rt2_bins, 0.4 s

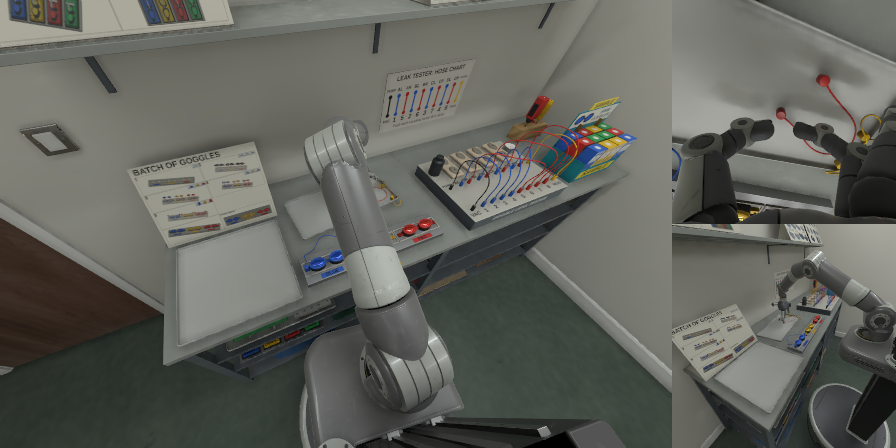R 727 -113 869, 4 -6 -100, 50 -86 7, 23, tips 0 -24 158, 30 125 156, 0 22 160, -30 124 157. Base. Camera 13 138 1593, 61 -15 -78, -24 -97 0

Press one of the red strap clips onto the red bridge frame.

0 128 130 115 128 128 128 217 128 128 128 128 128 128 128 128 128 128 128 128 128 128 128
